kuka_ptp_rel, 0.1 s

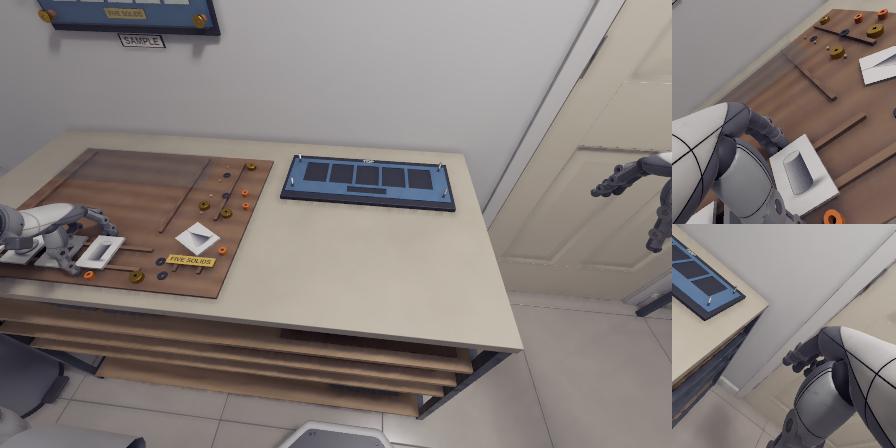R joints 25 107 -27 112 -87 47 -159, 514 -433 166, 0 0 -100, 100 9 0, 104, tips 9 -10 133, 25 112 135, 6 113 135, -11 113 131. L joints 28 116 -77 122 12 -9 91, 441 556 28, 0 0 -100, -100 0 0, 84, tips 10 0 134, 26 -101 136, 7 -101 135, -11 -43 71. Torso joints 599. Base. Camera 131 9 516, 66 7 -75, 11 -99 0

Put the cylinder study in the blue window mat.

L: PTP_REL {A1 0.20, A2 0.00, A3 -0.30, A4 -0.07, A5 -0.44, A6 0.09, A7 0.37}
L: GRIP(73.4)
L: SET_middle({middle_x 0.0, middle_y 2.0, middle_z 0.0})
